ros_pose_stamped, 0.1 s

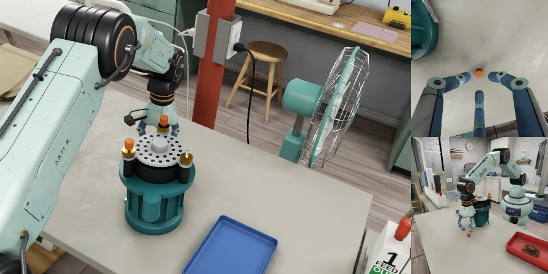R 591 -153 57, 1 0 -100, 99 17 1, 38, tips 0 -27 146, 23 14 147, -23 13 146. Base. Camera -286 -227 733, 82 -4 -58, 4 -99 13
pose: {position: {x: 0.5914, y: -0.1530, z: 0.0574}, orientation: {x: 0.644, y: 0.765, z: 0.001, w: 0.004}}
gripper: {position: 0.0377}
thumb: {thumb_x: 0.0000, thumb_y: -0.0270, thumb_z: 0.1464}
index: {index_x: 0.0235, index_y: 0.0136, index_z: 0.1470}
middle: {middle_x: -0.0231, middle_y: 0.0130, middle_z: 0.1465}
base: {forward: 0.0000, left: 0.0000, turn_left: 0.000}

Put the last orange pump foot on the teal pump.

pose: {position: {x: 0.5914, y: -0.1530, z: 0.0534}, orientation: {x: 0.644, y: 0.765, z: 0.001, w: 0.004}}
gripper: {position: 0.0364}
thumb: {thumb_x: 0.0000, thumb_y: -0.0273, thumb_z: 0.1466}
index: {index_x: 0.0215, index_y: 0.0126, index_z: 0.1460}
middle: {middle_x: -0.0221, middle_y: 0.0130, middle_z: 0.1465}
base: {forward: 0.0000, left: 0.0002, turn_left: 0.000}
